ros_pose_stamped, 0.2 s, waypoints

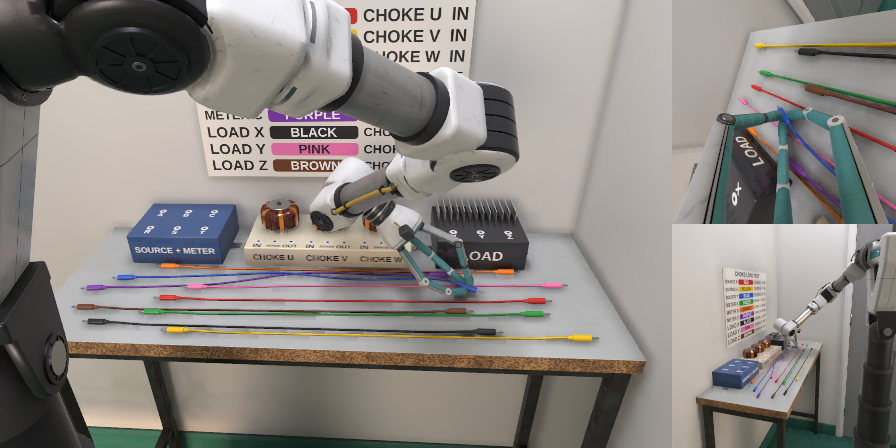R 370 -624 24, -32 -70 -65, 27 59 -76, 6, tips 0 -9 198, 9 6 201, -7 2 199. Base. Camera -383 -293 616, 86 -10 -50, -14 -99 -3
pose: {position: {x: 0.3701, y: -0.6239, z: 0.0237}, orientation: {x: -0.194, y: -0.886, z: 0.412, w: 0.089}}
gripper: {position: 0.0058}
thumb: {thumb_x: 0.0000, thumb_y: -0.0092, thumb_z: 0.1983}
index: {index_x: 0.0088, index_y: 0.0064, index_z: 0.2006}
middle: {middle_x: -0.0074, middle_y: 0.0023, middle_z: 0.1985}
base: {forward: 0.0000, left: 0.0000, turn_left: 0.000}

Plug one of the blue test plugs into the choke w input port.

pose: {position: {x: 0.3702, y: -0.6238, z: 0.0247}, orientation: {x: -0.194, y: -0.886, z: 0.412, w: 0.089}}
gripper: {position: 0.0000}
thumb: {thumb_x: 0.0000, thumb_y: -0.0025, thumb_z: 0.1959}
index: {index_x: -0.0039, index_y: -0.0019, index_z: 0.1947}
middle: {middle_x: 0.0053, middle_y: -0.0012, middle_z: 0.1937}
base: {forward: 0.0000, left: 0.0002, turn_left: 0.000}
